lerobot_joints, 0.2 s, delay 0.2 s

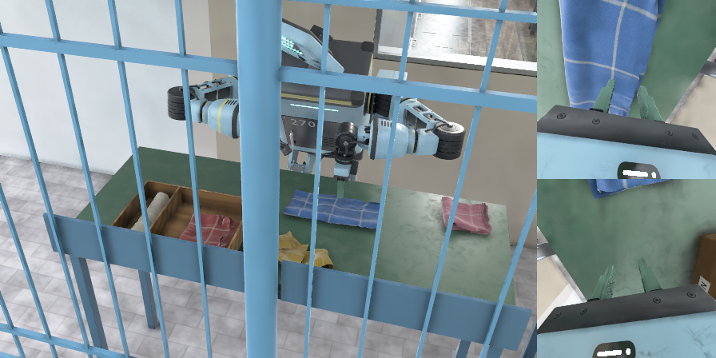R joints 129 36 -93 123 96 -88 -3, 403 -119 57, 0 -1 -100, 100 0 0, 40. L joints 126 42 -91 126 95 -90 -6, 403 149 56, 0 0 -100, -100 -1 0, 40. Torso joints 347. Base. Camera 1933 329 1170, -79 -22 -58, -27 96 0
{"right_j1.pos": 128.8, "right_j2.pos": 35.8, "right_j3.pos": -93.1, "right_j4.pos": 123.4, "right_j5.pos": 95.8, "right_j6.pos": -88.1, "right_j7.pos": -2.9, "right_grip.pos": 36, "left_j1.pos": 126.5, "left_j2.pos": 42.0, "left_j3.pos": -90.8, "left_j4.pos": 125.8, "left_j5.pos": 94.9, "left_j6.pos": -89.6, "left_j7.pos": -5.7, "left_grip.pos": 37, "t1.pos": 346.8, "forward.pos": 0.0, "left.pos": 0.0, "turn_left.pos": 0.0}

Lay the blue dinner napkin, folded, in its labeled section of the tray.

{"right_j1.pos": 128.6, "right_j2.pos": 34.3, "right_j3.pos": -91.9, "right_j4.pos": 119.3, "right_j5.pos": 96.4, "right_j6.pos": -89.4, "right_j7.pos": -15.6, "right_grip.pos": 36, "left_j1.pos": 126.9, "left_j2.pos": 41.0, "left_j3.pos": -90.2, "left_j4.pos": 126.8, "left_j5.pos": 95.1, "left_j6.pos": -89.5, "left_j7.pos": 6.1, "left_grip.pos": 37, "t1.pos": 346.9, "forward.pos": 0.1, "left.pos": -0.4, "turn_left.pos": 0.0}
